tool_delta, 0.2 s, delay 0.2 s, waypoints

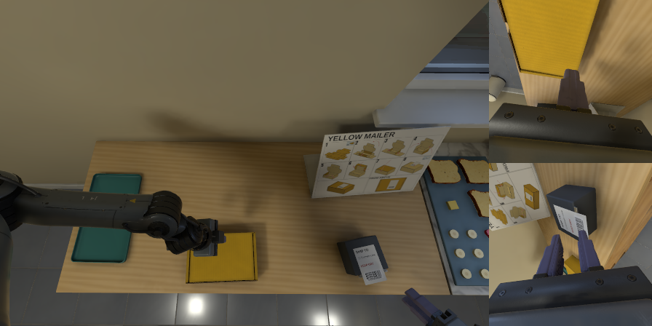R 489 774 -124, -38 62 69, 9 77 -63, 26. L -75 749 37, 31 95 0, -2 1 100, 0. Base. Head 0 69. Camera 1764, 0 93 36, 100 0 0

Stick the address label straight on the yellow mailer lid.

R496515512520495493500 L500500500500500500501 B500500500 E501500
